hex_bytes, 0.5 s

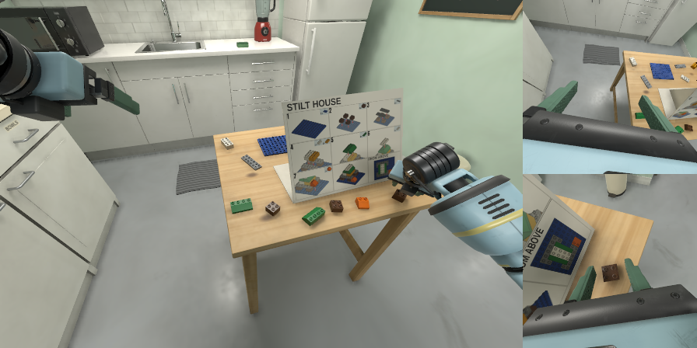R 445 428 416, 41 80 44, 74 -2 -67, 52. L -288 143 332, -4 67 74, 100 -1 6, 110. Base. Camera 478, 0 67 74, 100 0 0

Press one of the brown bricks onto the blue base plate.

73C7D58C87DF7FF82D85E800800800800800800000800800800
